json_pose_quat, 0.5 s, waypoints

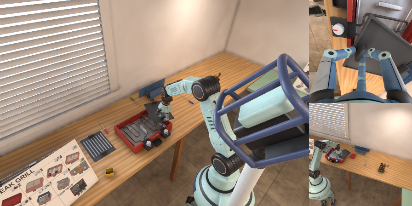R 436 -300 152, 6 -8 -100, 69 -71 10, 10, tips 0 -22 145, 8 7 142, -2 7 144. Base. Camera 146 647 1103, 28 -72 -64, -92 -39 4
{"arm": {"position": [0.436, -0.300, 0.152], "rotation": [0.047, 0.925, 0.376, 0.014], "gripper": 0.010, "thumb": [0.000, -0.022, 0.145], "index": [0.008, 0.007, 0.142], "middle": [-0.002, 0.007, 0.144]}, "base": [0.000, 0.000, 0.000]}

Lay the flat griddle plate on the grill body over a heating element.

{"arm": {"position": [0.442, -0.268, 0.130], "rotation": [0.044, 0.849, 0.525, 0.022], "gripper": 0.022, "thumb": [0.000, 0.006, 0.129], "index": [-0.018, -0.010, 0.118], "middle": [0.026, -0.015, 0.112]}}
